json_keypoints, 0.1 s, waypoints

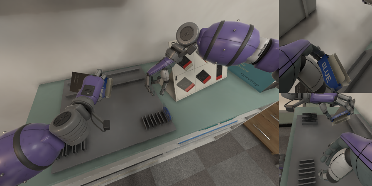R 426 -191 146, -45 6 -89, 44 88 -16, 17, tips 15 30 124, 23 63 125, 6 63 125, -10 40 66. L 527 20 147, 69 -11 -72, -63 40 -67, 84, tips 16 1 125, 24 -98 125, 6 -97 126, -10 -44 56. Base. Head -19 49. Camera 166 -25 489, 62 -21 -76, -32 -95 0
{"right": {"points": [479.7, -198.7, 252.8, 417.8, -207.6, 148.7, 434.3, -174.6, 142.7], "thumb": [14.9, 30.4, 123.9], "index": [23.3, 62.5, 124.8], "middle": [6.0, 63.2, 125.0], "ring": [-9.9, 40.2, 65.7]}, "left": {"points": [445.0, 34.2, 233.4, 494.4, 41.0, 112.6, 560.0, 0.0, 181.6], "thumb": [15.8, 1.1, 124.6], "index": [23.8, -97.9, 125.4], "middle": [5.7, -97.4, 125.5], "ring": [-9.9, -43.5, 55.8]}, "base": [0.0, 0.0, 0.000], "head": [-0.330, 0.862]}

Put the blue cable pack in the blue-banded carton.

{"right": {"points": [466.3, -207.5, 255.6, 412.5, -220.7, 147.6, 423.9, -186.6, 143.8], "thumb": [15.0, 30.4, 123.9], "index": [23.3, 62.0, 124.8], "middle": [6.0, 63.3, 125.0], "ring": [-9.9, 40.4, 64.6]}, "left": {"points": [445.3, 34.7, 234.1, 499.1, 38.9, 117.8, 556.1, 3.3, 177.7], "thumb": [14.8, -5.9, 125.6], "index": [24.1, -95.2, 125.9], "middle": [5.3, -93.3, 125.6], "ring": [-9.9, -42.6, 55.7]}, "base": [0.0, 0.4, 0.000], "head": [-0.330, 0.852]}
